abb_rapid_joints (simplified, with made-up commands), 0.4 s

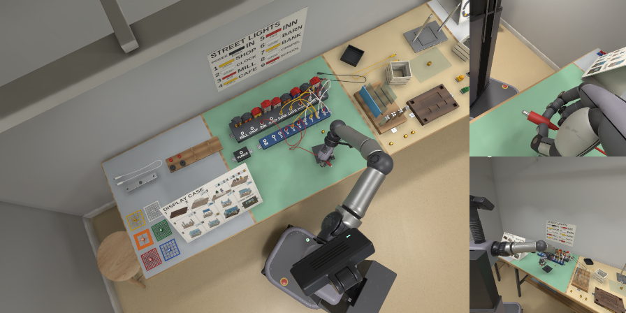R joints 28 105 108 84 -33 -79 -107, 214 -448 97, -34 12 -93, 31 95 1, 1, tips 14 28 90, 16 46 92, 6 37 52, -8 37 47. Torso joints 818. Base. Camera 249 46 1687, 22 -18 -96, -84 -53 -9
MoveAbsJ [28.1,104.6,108.4,83.9,-33.1,-79.3,-106.8], v10, fine, tool0;
g_MoveTo 0.9;
Set_thumb [14.1,28.4,90.3];
Set_index [16.3,46.5,91.6];
Set_middle [5.7,37.5,52.5];
Set_ring [-8.3,36.5,46.8];
Set_torso [818.1];
Set_base [0.0,0.0,0.0];

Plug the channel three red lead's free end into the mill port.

MoveAbsJ [37.9,118.0,108.0,100.3,-22.8,-56.2,-112.1], v300, fine, tool0;
g_MoveTo 0.0;
Set_thumb [18.1,50.5,76.3];
Set_index [20.6,27.2,76.4];
Set_middle [5.7,37.5,52.4];
Set_ring [-8.3,36.7,46.5];
